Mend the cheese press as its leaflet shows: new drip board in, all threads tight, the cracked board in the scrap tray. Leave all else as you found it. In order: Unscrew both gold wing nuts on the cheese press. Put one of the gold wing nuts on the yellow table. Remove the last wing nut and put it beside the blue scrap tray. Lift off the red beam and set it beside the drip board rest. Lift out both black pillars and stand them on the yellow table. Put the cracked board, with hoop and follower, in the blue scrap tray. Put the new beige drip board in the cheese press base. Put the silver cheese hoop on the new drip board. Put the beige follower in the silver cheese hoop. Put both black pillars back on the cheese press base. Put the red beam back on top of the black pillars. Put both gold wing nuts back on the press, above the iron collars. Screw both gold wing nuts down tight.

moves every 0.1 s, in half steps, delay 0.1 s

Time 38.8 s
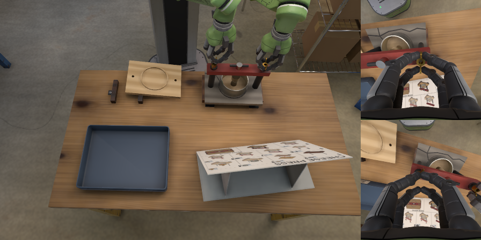C565 R530682399501600500597500524000t518493646i518507646m482506646r482493646e481640456 L576690397500600500599500485000t518507646i518493646m482493647r482507646e557649469

L498492504
L498480504
L499478502
hold
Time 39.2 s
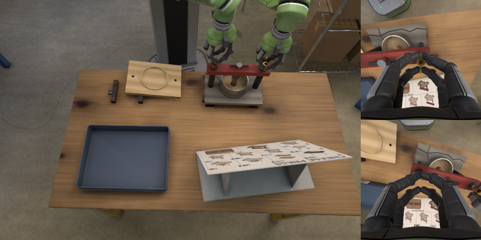C565 R530682399501600500597500524000t518493646i518507646m482506646r482493646e481640456 L576688397500600500599500485000t518507646i518493646m482493647r482507646e557648469

hold
hold
hold
L497498503
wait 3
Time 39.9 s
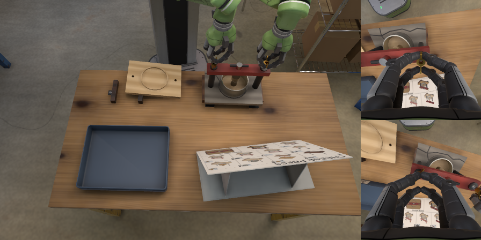C565 R530682399501600500597500524000t518493646i518507646m482506646r482493646e481640456 L576687397500600500599500485000t518507646i518493646m482493647r482507646e557647469

R482512492500502500500
R466526479500504500500 L501496503
R453538467500506500500 L509496504
R443546460500506500500 L523498508
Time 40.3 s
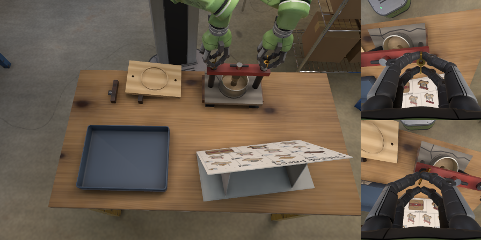C565 R524687395500600500598500522000t518493646i518507646m482506646r482493646e478643454 L577687397500600500599500485000t518507646i518493646m482493647r482507646e557647469

R438550458500508500500 L545516517500498500500
R438550458500510500500 L564534523500496500500
R440550457498510499500 L576548526501496498500
R440550457498510499500e477516483 L580552526501496498500
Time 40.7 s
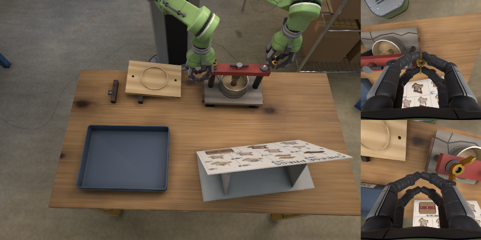C565 R511698385501600501599499515000t518493646i518507646m482506646r482493646e472649451 L590694401500600500599500487000t518507646i518493646m482493647r482507646e562651471

R438550456498510499500 L581558529500494500500e533518510
R438548458500510500500 L580556528498494499500
R439548459500510500500 L578556525498494499500
R439552459498512499500 L578558525499494497500
